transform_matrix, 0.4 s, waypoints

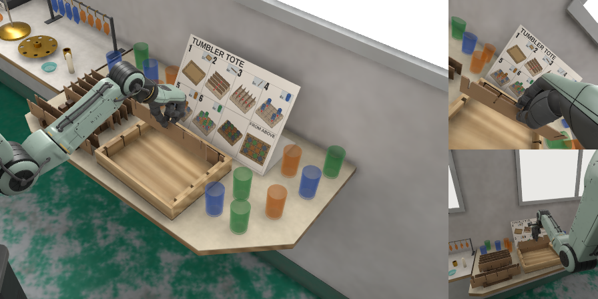R 443 -444 167, -1 -3 -100, 63 -77 2, 0, tips 19 46 149, 31 63 150, 8 65 149, -13 52 67. Base. Camera -646 -470 1160, 69 -9 -72, -10 -99 3
matrix: 0.773 0.634 -0.013 0.443 0.633 -0.773 -0.031 -0.444 -0.030 0.016 -0.999 0.167; gripper: 0.000; thumb: 0.019 0.046 0.149; index: 0.031 0.063 0.150; middle: 0.008 0.065 0.149; ring: -0.013 0.052 0.067
base: 0.000 0.000 0.000

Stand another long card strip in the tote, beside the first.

matrix: 0.776 0.631 -0.013 0.437 0.630 -0.776 -0.041 -0.453 -0.036 0.024 -0.999 0.132; thumb: 0.021 0.058 0.145; index: 0.030 0.056 0.148; middle: 0.007 0.060 0.147
base: 0.000 0.000 0.001
